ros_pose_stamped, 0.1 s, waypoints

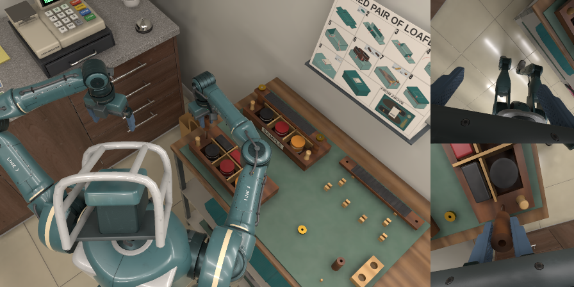R 564 -9 163, 0 -1 -100, -76 65 -1, 25. L 356 216 344, 0 0 -100, 0 -100 0, 110. Base. Camera -206 -276 1254, 53 16 -83, 28 -96 0
right_pose: {position: {x: 0.5635, y: -0.0091, z: 0.1627}, orientation: {x: 0.421, y: -0.907, z: 0.006, w: 0.002}}
right_gripper: {position: 0.0248}
left_pose: {position: {x: 0.3559, y: 0.2164, z: 0.3443}, orientation: {x: 1.000, y: 0.001, z: 0.000, w: 0.000}}
left_gripper: {position: 0.1100}
base: {forward: 0.0000, left: 0.0000, turn_left: 0.000}

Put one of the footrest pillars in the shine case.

right_pose: {position: {x: 0.5636, y: -0.0092, z: 0.1469}, orientation: {x: 0.419, y: -0.908, z: 0.005, w: -0.001}}
right_gripper: {position: 0.0001}
left_pose: {position: {x: 0.3561, y: 0.2164, z: 0.3442}, orientation: {x: 1.000, y: 0.001, z: 0.000, w: 0.000}}
base: {forward: -0.0002, left: 0.0000, turn_left: 0.000}
